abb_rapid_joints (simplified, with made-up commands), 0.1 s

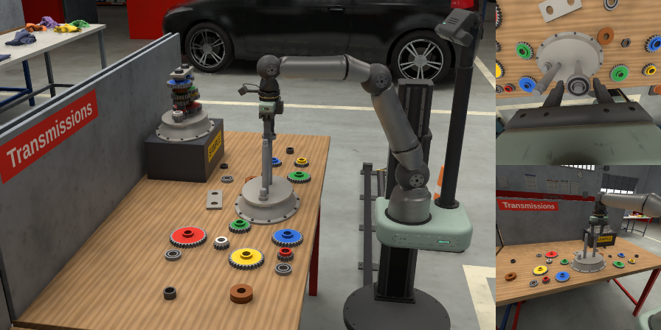R joints 79 19 11 68 -4 94 24, 209 -484 234, 0 0 -100, -100 4 0, 56. Torso joints 318. Camera 1920 -252 863, -91 -16 -39, -17 99 -2
MoveAbsJ [78.6,18.7,11.3,68.0,-3.7,93.7,24.0], v10, fine, tool0;
g_MoveTo 55.9;
Set_torso [318.1];

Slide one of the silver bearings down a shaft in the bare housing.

MoveAbsJ [78.5,18.9,11.2,66.9,-3.7,94.6,24.0], v50, fine, tool0;
g_MoveTo 60.9;
